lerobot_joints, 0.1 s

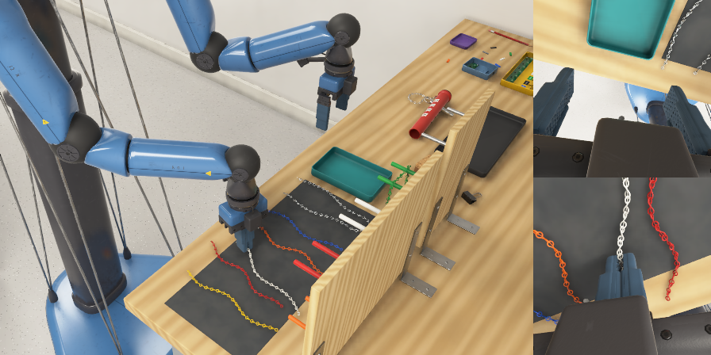R joints -31 12 76 -2 -86 52, 461 2 879, 5 -2 -100, -36 -93 0, 5. L joints 22 12 101 0 -114 -22, 469 372 1018, 0 0 -100, 0 -100 0, 94. Torso joints 831. Camera 918 -671 1797, -39 64 -66, 84 54 3
{"right_j1.pos": -31.0, "right_j2.pos": 12.4, "right_j3.pos": 75.9, "right_j4.pos": -2.4, "right_j5.pos": -86.2, "right_j6.pos": 52.4, "right_grip.pos": 5, "left_j1.pos": 21.9, "left_j2.pos": 12.2, "left_j3.pos": 101.3, "left_j4.pos": 0.0, "left_j5.pos": -113.5, "left_j6.pos": -21.9, "left_grip.pos": 100, "t1.pos": 831.4}

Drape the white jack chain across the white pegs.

{"right_j1.pos": -31.5, "right_j2.pos": 11.6, "right_j3.pos": 81.2, "right_j4.pos": -4.9, "right_j5.pos": -88.2, "right_j6.pos": 51.2, "right_grip.pos": 0, "left_j1.pos": 21.9, "left_j2.pos": 12.2, "left_j3.pos": 101.3, "left_j4.pos": 0.0, "left_j5.pos": -113.5, "left_j6.pos": -21.9, "left_grip.pos": 100, "t1.pos": 831.5}
